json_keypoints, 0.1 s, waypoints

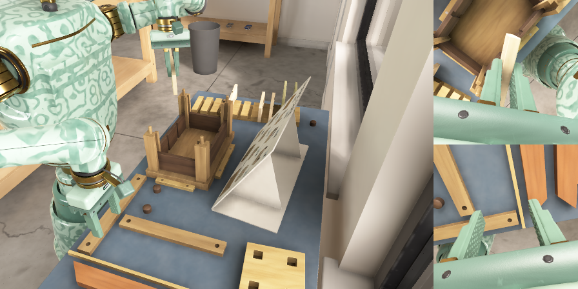R 421 -362 155, 0 -1 -100, -1 -100 1, 56. L 381 99 291, 9 -18 -98, -88 -47 0, 11. Base. Camera 774 -705 682, -24 76 -60, 95 30 0
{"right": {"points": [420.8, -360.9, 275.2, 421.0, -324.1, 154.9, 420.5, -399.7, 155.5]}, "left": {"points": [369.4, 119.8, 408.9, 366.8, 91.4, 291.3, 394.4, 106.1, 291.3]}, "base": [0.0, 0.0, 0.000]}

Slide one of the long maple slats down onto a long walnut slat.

{"right": {"points": [421.2, -362.3, 275.1, 421.0, -324.2, 155.2, 420.4, -399.8, 155.0]}, "left": {"points": [365.6, 68.8, 407.0, 360.5, 42.4, 289.6, 380.2, 46.3, 289.6]}}
